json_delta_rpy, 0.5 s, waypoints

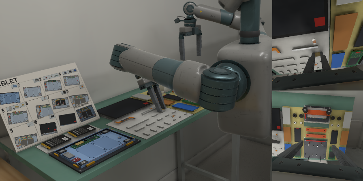R 512 -511 201, 0 0 -100, -25 -97 0, 128. L 508 -156 12, -42 8 -90, -18 -98 0, 23. Base. Camera -238 1055 548, 57 -77 -29, -82 -57 -8

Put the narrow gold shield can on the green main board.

{"right": {"position": {"x": 0.0, "y": -0.1, "z": -0.1}, "rotation": {"roll": -0.1, "pitch": 0.0, "yaw": 0.0}}, "left": {"position": {"x": 0.7, "y": 3.5, "z": 20.9}, "grip": 0.09}}
